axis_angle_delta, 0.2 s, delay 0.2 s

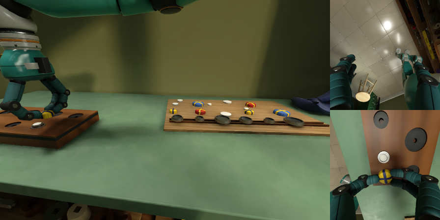R 589 -32 67, 0 0 -100, 66 -75 0, 20, tips 0 -19 129, 12 18 131, -12 18 131. L 272 425 312, -1 1 -100, 12 -99 -1, 126, tips 0 75 145, 12 -74 147, -12 -74 147. Base. Head -40 21. Camera 171 -59 198, 71 -60 -36, -64 -77 0

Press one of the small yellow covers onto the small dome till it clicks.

right position: 0.2 0.4 0.0; rotation: 0.33 -0.93 0.14 0.3; gripper: 0.6; thumb: 0.0 1.1 -0.7; index: 0.0 -1.1 -0.5; middle: 0.0 -1.1 -0.5
left position: 0.0 0.0 0.0
base: 0.0 0.0 0.0
